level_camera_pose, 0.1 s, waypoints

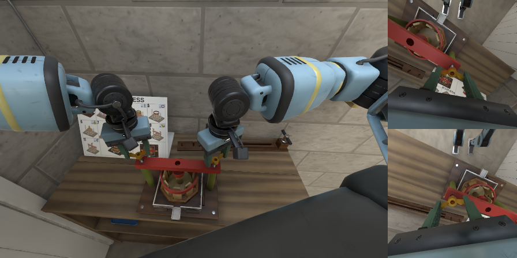R 67 375 253, 0 100 0, -86 -1 -52, 51. L -175 376 272, -1 100 0, -96 -1 -27, 51. Base. Head -16 45. Camera 617, 0 71 71, 100 0 0
R517594313500600500414499448051 L456594318499600500404499473051 B500500500 E500500

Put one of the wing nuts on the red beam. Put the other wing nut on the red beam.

R517594313500600500414499448041 L456594318499600500404499473041 B500499500 E501499
